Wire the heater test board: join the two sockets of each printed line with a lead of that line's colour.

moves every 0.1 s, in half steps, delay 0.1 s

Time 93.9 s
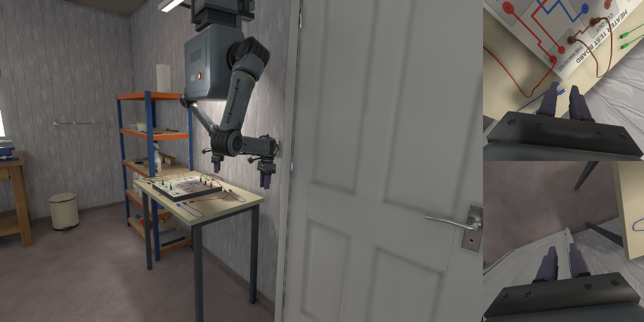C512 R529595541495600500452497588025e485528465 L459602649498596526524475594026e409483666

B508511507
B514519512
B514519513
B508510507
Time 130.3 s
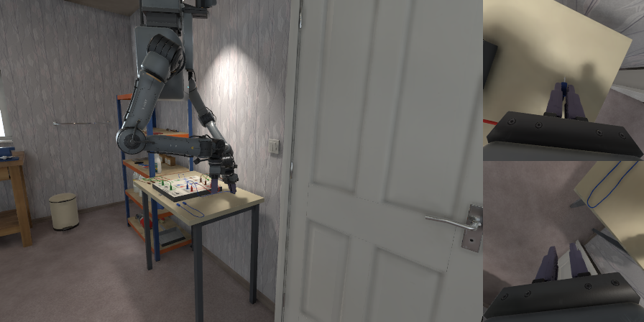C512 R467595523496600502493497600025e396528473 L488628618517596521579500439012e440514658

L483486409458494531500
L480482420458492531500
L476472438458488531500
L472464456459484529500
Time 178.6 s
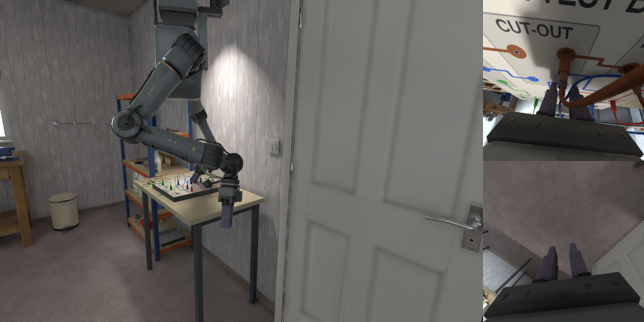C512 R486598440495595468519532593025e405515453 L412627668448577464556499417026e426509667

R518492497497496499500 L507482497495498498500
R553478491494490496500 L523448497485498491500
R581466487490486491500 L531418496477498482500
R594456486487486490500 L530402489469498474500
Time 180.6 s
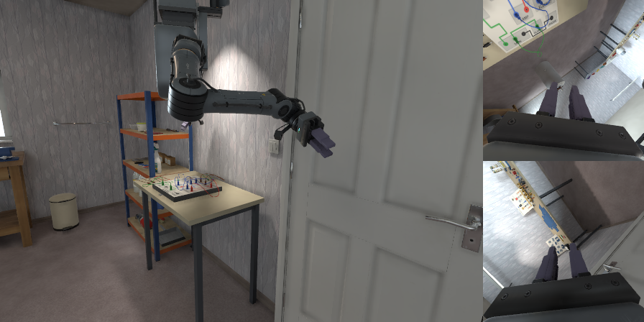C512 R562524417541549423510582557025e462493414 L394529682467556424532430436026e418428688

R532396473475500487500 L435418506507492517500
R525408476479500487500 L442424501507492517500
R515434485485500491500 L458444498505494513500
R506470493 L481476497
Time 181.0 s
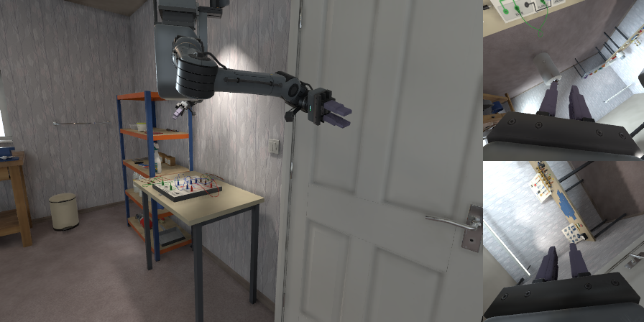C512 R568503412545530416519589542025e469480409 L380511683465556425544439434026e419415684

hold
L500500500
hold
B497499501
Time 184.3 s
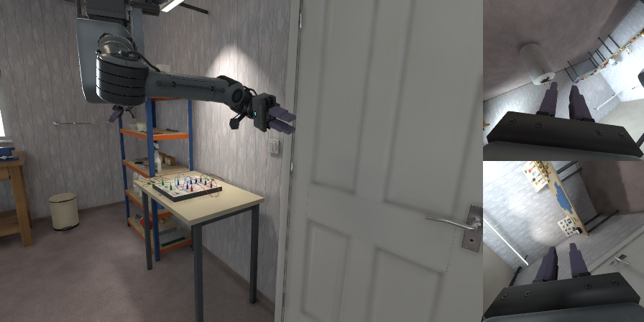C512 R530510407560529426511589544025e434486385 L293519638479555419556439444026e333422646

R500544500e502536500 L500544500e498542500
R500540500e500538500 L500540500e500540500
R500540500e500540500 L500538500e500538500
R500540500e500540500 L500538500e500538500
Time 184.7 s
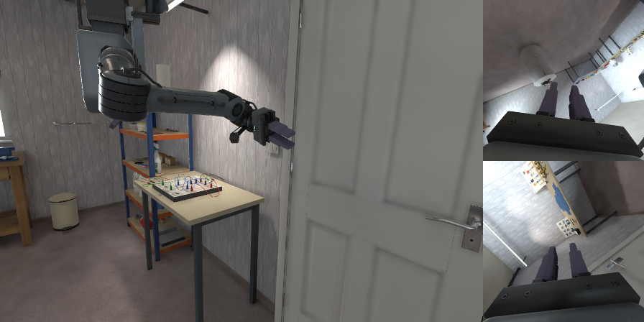C512 R530520407560529426511589544025e434494385 L293529638479555419556439444026e333432646

R500536500e500540500 L500536500e502536500
R500536500e500540500 L500538500e500538500
R500538500e500538500 L500538500e500538500
R500536500e500538500 L500536500e500536500
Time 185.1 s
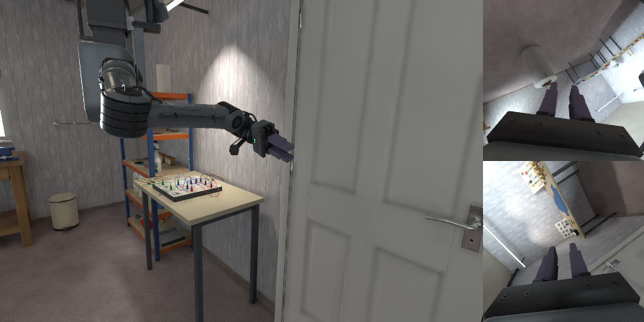C512 R530529407560529426511589544025e434503385 L293538638479555419556439444026e333440646

R500536500e500538500 L500536500e500536500
R500536500e500538500 L500536500e500536500
R500536500e500536500 L500536500e500536500
R500536500e500534500 L500536500e500536500
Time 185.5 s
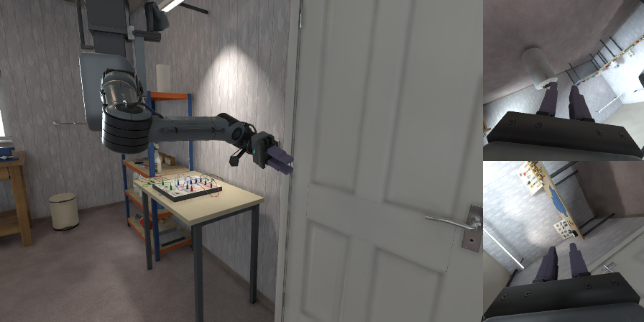C512 R530536407560529426511589544025e434512385 L293545638479555419556439444026e333449646

R500538500e500534500 L500538500e500538500
R500538500e500536500 L500538500e500538500
R500534500e500540500 L500534500e502536500
R500538500e500540500 L500538500e500538500
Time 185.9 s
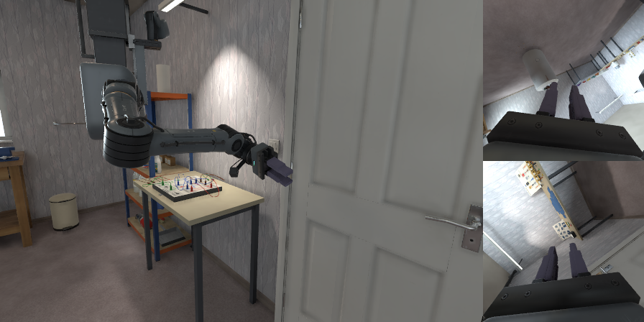C512 R530546407560529426511589544025e434520385 L293554638479555419556439444026e333457646

R500540500e500538500 L500540500e498540500
R500538500e500538500 L500540500e500538500
R500538502e500538500 L500538500e500538500
R500538502e500540500 L500536500e500538498
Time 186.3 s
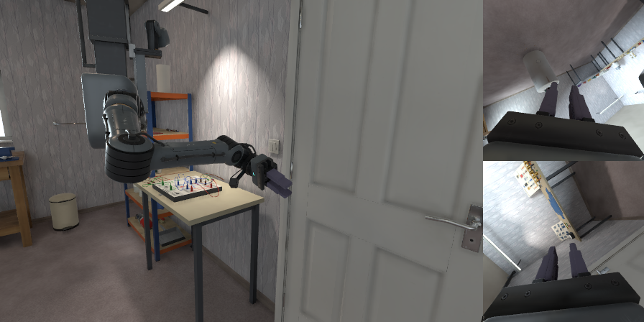C512 R530554407560529426511589544025e434529385 L293563638479555419556439444026e333466646

R500538500e500542500 L498538500e500540500
R500542500e500540500 L500542500e500540500
R500540500e500540500 L500540500e500538500
R500538500e500538500 L500538500e500538500
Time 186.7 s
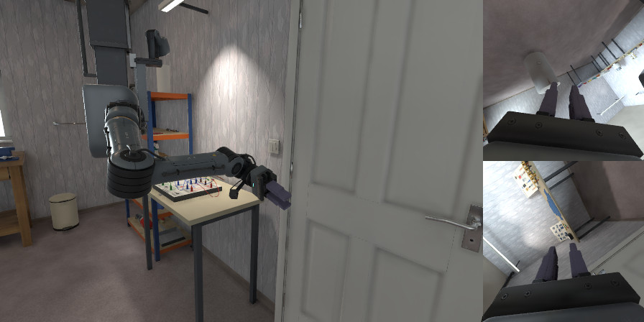C512 R530563407560529426511589544025e434538385 L293572638479555419556439444026e333475646

R500536500e500538500 L500536500e502536500
R500536500e500538500 L500536500e500536500
R500538500e500536500 L500538500e500536500
R500538500e500536498 L500538500e500536500
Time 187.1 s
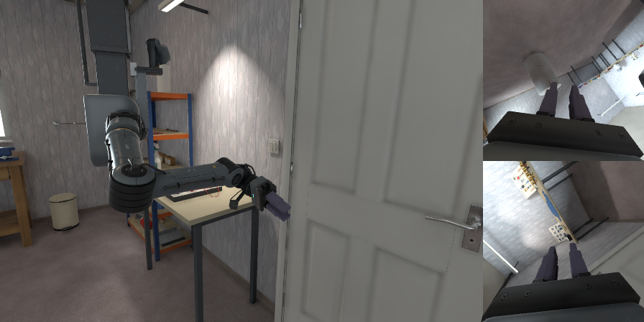C512 R530571407560529426511589544025e434546385 L293580638479555419556439444026e333483646

R500538500e500538498 L500538500e500538500
R500540500e500540500 L500540500e500540500
R500540500e500540500 L500540500e500540500
R500538500e500540500 L500538500e500538500
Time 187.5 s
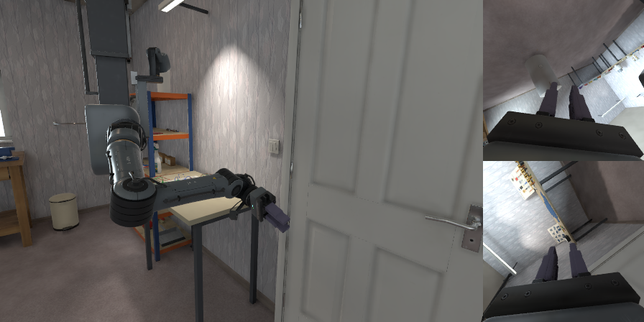C512 R530580407560529426511589544025e434555385 L293589638479555419556439444026e333492646

R500538500e500540500 L500538500e500538500
R500536500e498540500 L500534500e500536498
R500528500e498544500 L500528500e503532497
R500520500e498536500 L500522500e503524497
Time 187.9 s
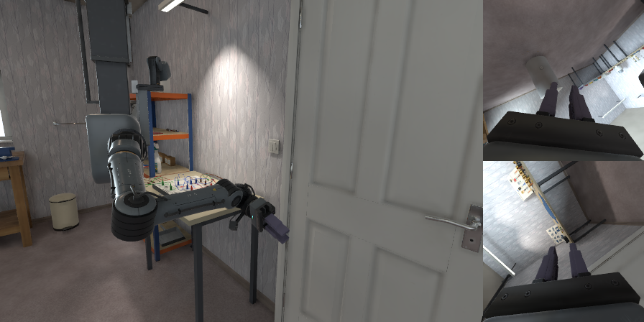C512 R530589407560529426511589544025e434564385 L293597638479555419556439444026e333500646

R500516500e498520500 L500516500e502516500
Re500506500 L500508500e500508500
hold
R500502500
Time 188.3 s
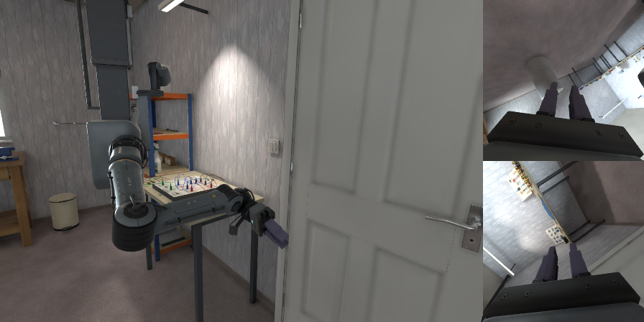C512 R530592407561529426511589544025e434569385 L293601637479555419556439444026e333504646

hold
hold
hold
L492488530513506493500
L483472561523512485500
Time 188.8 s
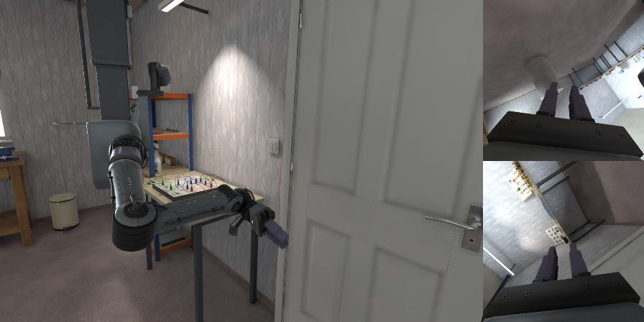C512 R530592407560529426511589544025e434569385 L293601637479555419556439444026e333504646

L489466582530518477500
L503470591531520471500
L518492590529522465500
L531518585526524462500
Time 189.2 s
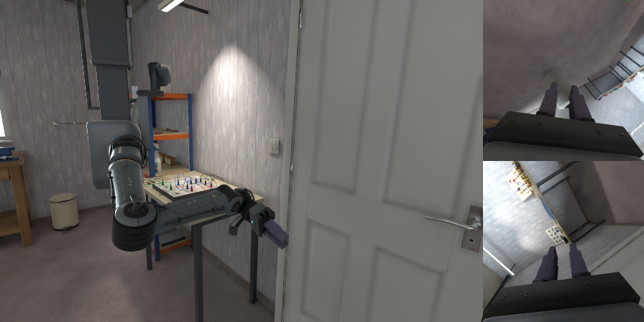C512 R530592407560529426511589544025e434569385 L291594654481574435538445426026e332495640

L544526579524524460500
L554524570522524460500
R500500500 L561520565520526459500
L566518557520528459500
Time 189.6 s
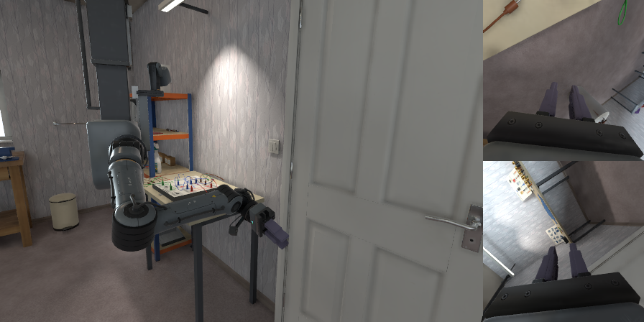C512 R530592407560529426511589544025e434569385 L300598672496588453508453412026e325494637

L569514553520528459500
L570516548518528459500
L570532542518528459500e462538504
L572548538516526462500
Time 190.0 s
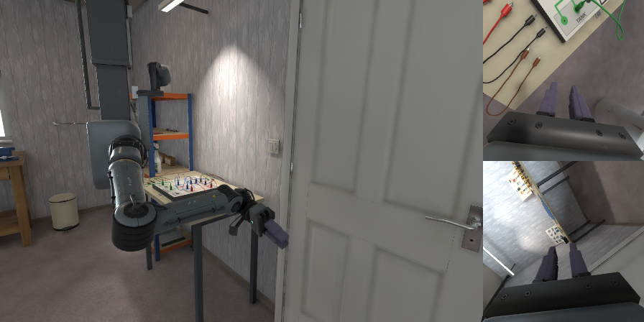C512 R530592407560529426511589544025e434569385 L316602684516592464475469408026e319497636

L566556531515524466500
L555554525514522470500
L543544517511516477500
L529530512509510484500
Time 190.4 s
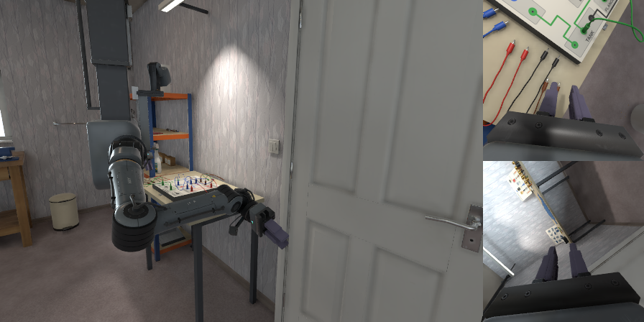C512 R530592407560529426511589544025e434569385 L330613691534589470451489413026e313509639

L524518509508508488500
L520510508506508490500
L511504506
hold
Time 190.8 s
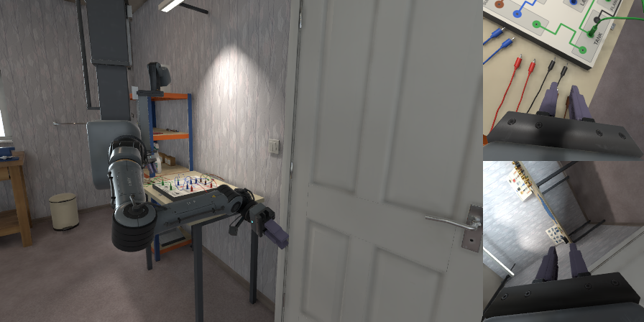C512 R530592407560529426511589544025e434569385 L336618694541587472444499417026e311513640

L500500500500500500500
hold
hold
L519516486494500493504
L541532471488500484500
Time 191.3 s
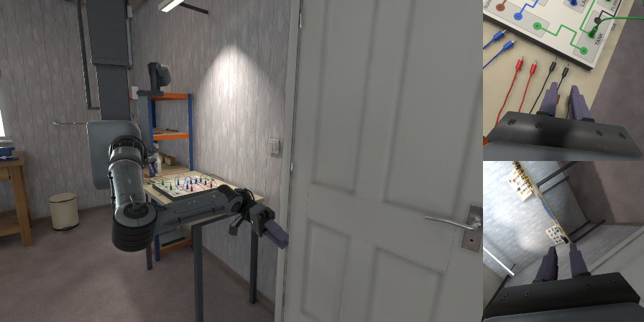C512 R530592407560529426511589544025e434569385 L337618694542586472444500417026e311514641

L544542468482500473500
L537542472478500466500
L523536483481500469500
L510528492484500475500
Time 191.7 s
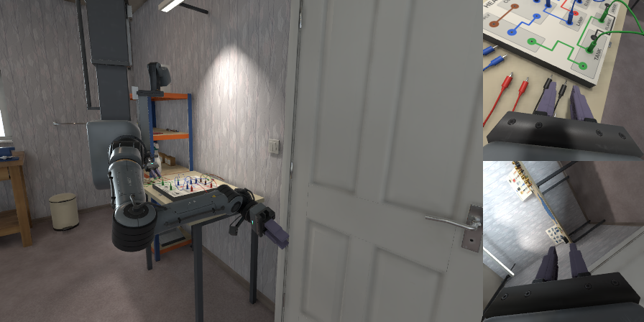C512 R530592407561529426511589544025e434569385 L346627687559571460444500417030e309526643

L507526496488500480500
L506528499494502489500
L504528499
L502524500
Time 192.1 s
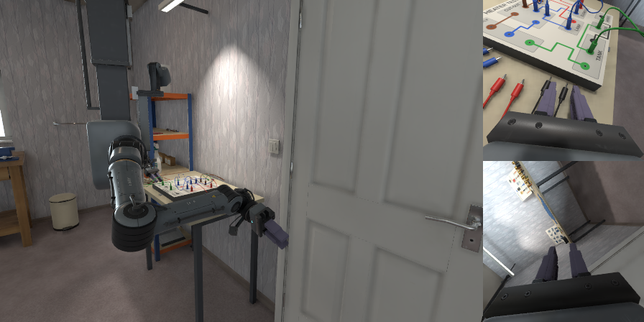C512 R530592407560529426511589544025e434569385 L347633687566560455443500418030e310539644

L500516500
hold
hold
hold
L500502500500500500471
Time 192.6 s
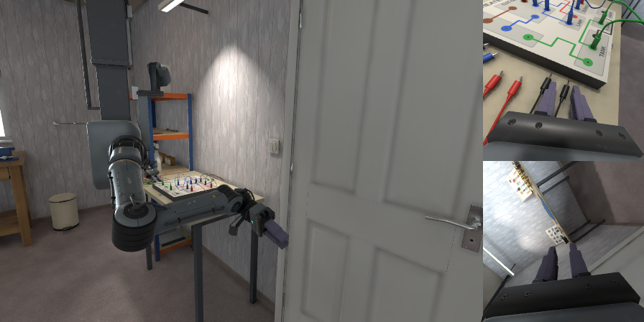C512 R530592407560529426511589544025e434569385 L348636686566560455443501418030e310542645

hold
hold
hold
hold
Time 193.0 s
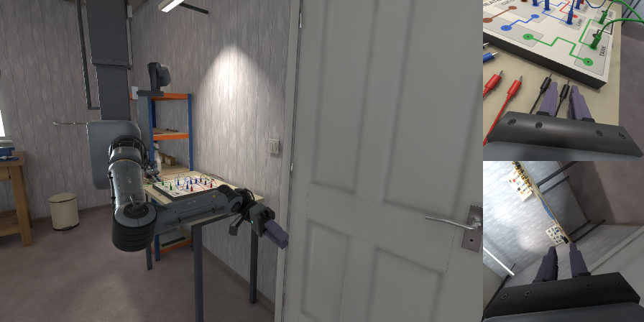C512 R530592407560529426511589544025e434569385 L348636686566560455443501418018e310542645

hold
hold
hold
hold
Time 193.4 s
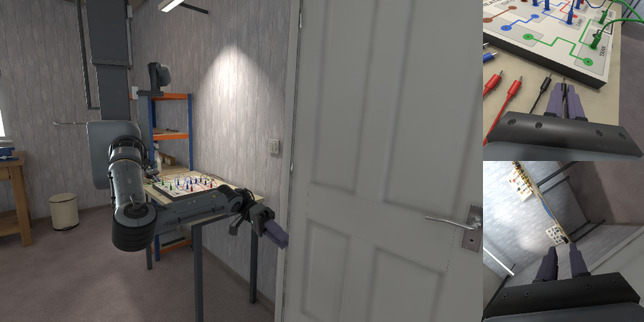C512 R530592407560529426511589544025e434569385 L348636686566560455443501418012e310542645

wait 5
L500490498
L500464498
L498444498500498502500
L500444498506498509500
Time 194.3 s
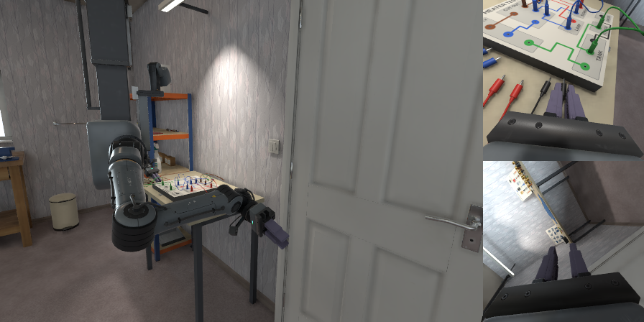C512 R530592407560529426511589544025e434569385 L348633686566560455443501418012e309539644

L503450497509500514500
L507452494510502516500
L507448494512500520500
L508438490521494530500e492406463
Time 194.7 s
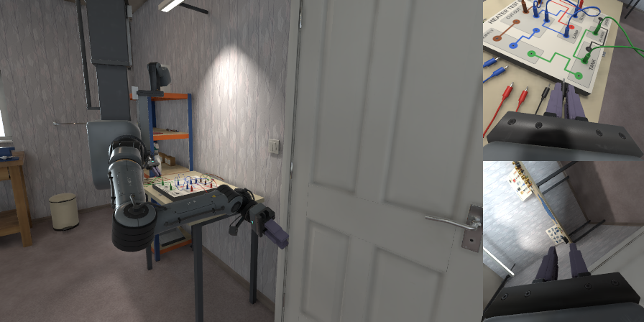C512 R530592407560529426511589544025e434569385 L348620685558571460443500418012e307523641

L509432484525490538500e489398447
L511440477525488540500e496406446
L516454472523486542500e504420452
L521464467521484542500
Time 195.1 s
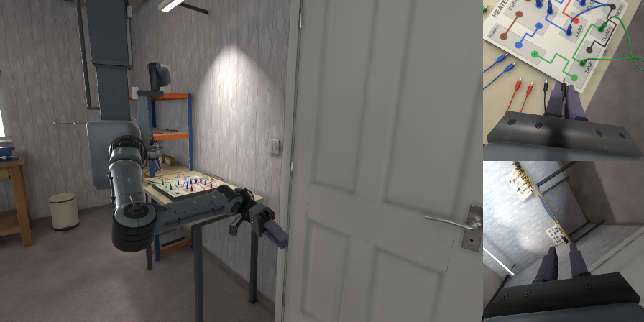C512 R530592407560529426511589544025e434569385 L351606681537591479451501413012e306502631

L524474462520484543500
L528484457518482543500
L531488454518482543500
L533492454518482543500
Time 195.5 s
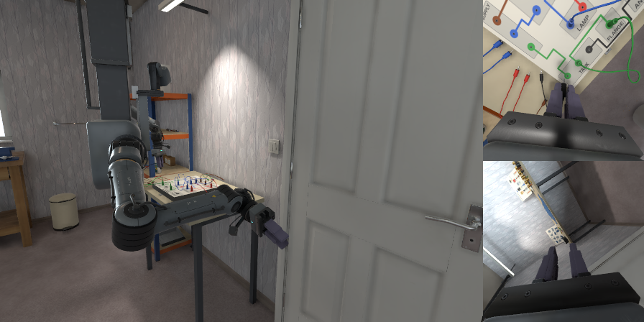C512 R530592407560529426511589544025e434569385 L356601672506600497463500407012e311489625

L533496454516482544500e582482529
L533500456511480543500e608486538
L534502458509478543500e624496543
L532502460508478545500e634510541
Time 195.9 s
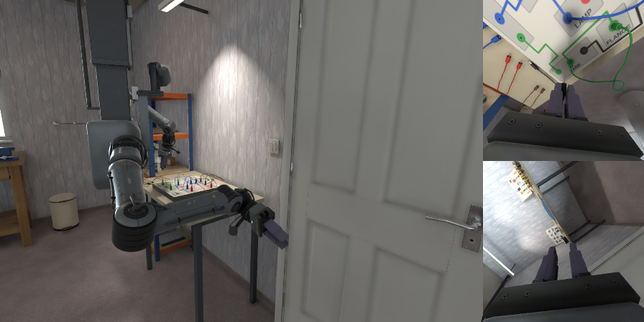C512 R530592407560529426511589544025e434569385 L363600662472596507477500403012e330484630

L532506460507476543500e642520533
L533512462505474542500
L529528465501474534500
L521558473500474518500e576566531
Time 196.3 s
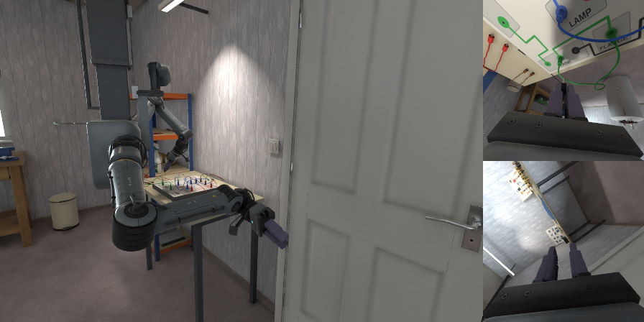C512 R530592407560529426511589544025e434569385 L370601655444583504493500400012e361488638

L509574484499478506500e536568535
L501566494
L502550500
L502534500
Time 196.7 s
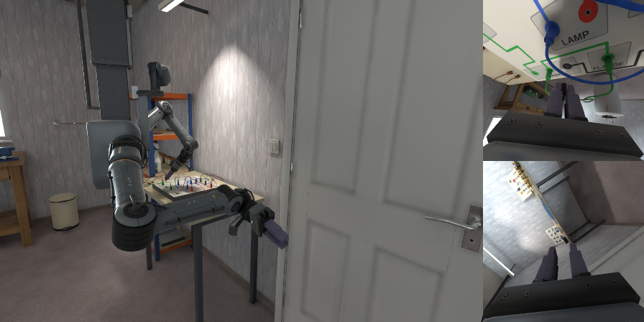C512 R530592407560529426511589544025e434569385 L372616650437577495508500400012e373501643

L500520500
L498510500
hold
hold
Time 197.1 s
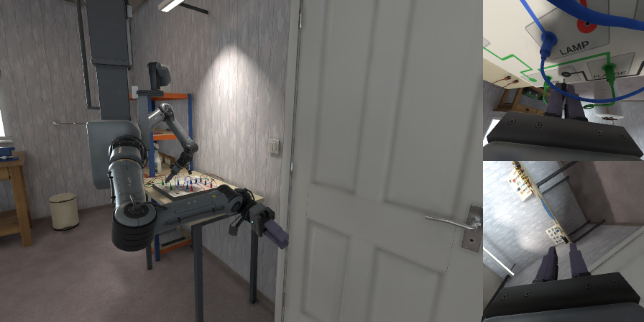C512 R530592407560529426511589544025e434569385 L372620650437578495508500400012e375504645

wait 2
L500506498
L499512494
L499514494
L500514498
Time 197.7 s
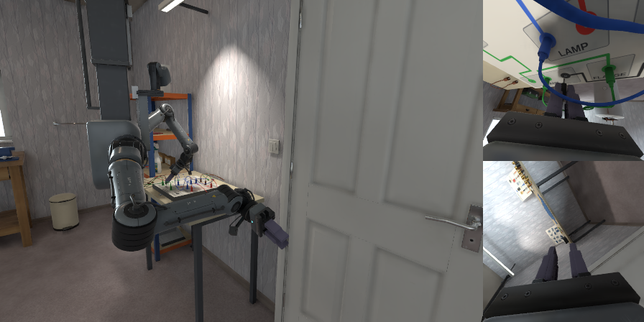C512 R530592407560529426511589544025e434569385 L372621650437578495508500400012e375505645

L500514500
L500512500
L502508500
hold
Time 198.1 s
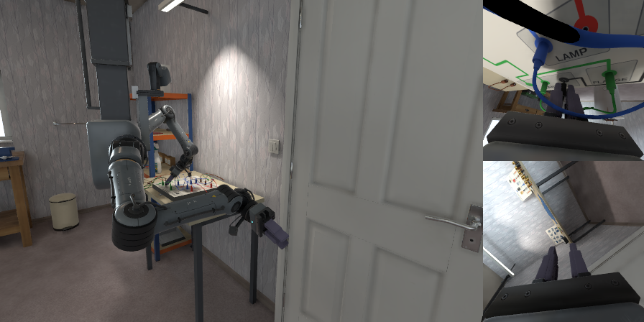C512 R530592407560529426511589544025e434569385 L372625650437578495508500400012e377507646

hold
hold
L500508500499500496500
L500514498
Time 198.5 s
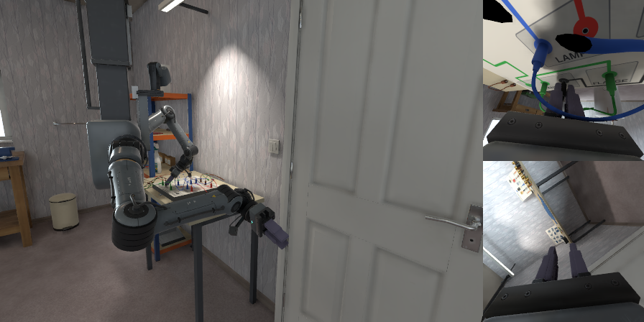C512 R530592407560529426511589544025e434569385 L372625649437577495508500400012e377507646

L500518498
L500520498
L500518498
hold
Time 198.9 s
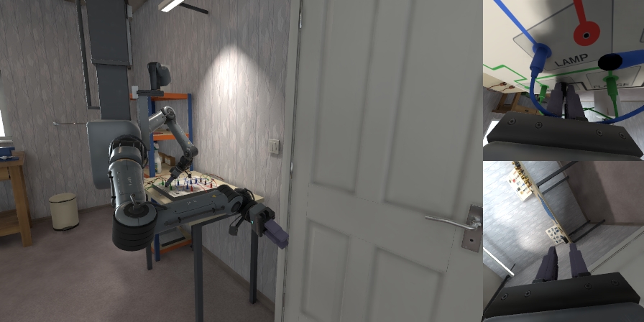C512 R530592407560529426511589544025e434569385 L372627650437578495508500400012e377509646

hold
hold
L500506498
L500500500
L500498500
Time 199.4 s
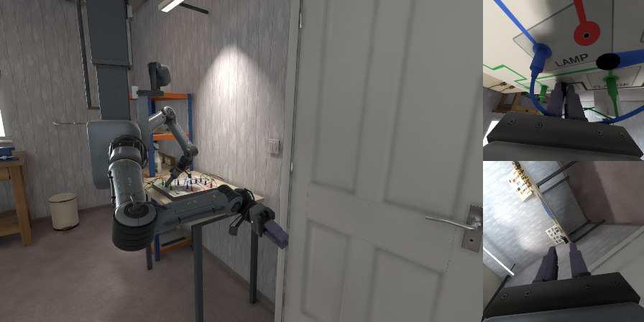C512 R530592407560529426511589544025e434569385 L372627650438578495508500400012e377509646

hold
hold
L500498500500500500514
hold
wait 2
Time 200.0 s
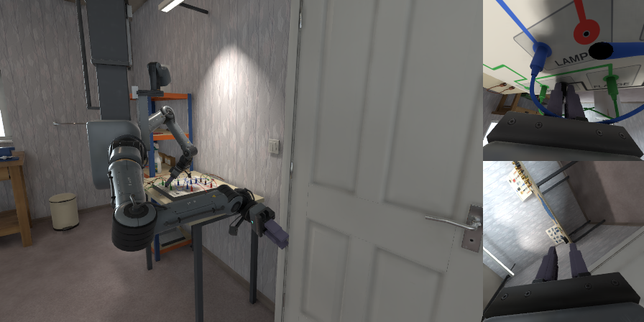C512 R530592407560529426511589544025e434569385 L372627650439579495508500400012e376508646

hold
hold
L511484504501498496500
L527452511501498487500
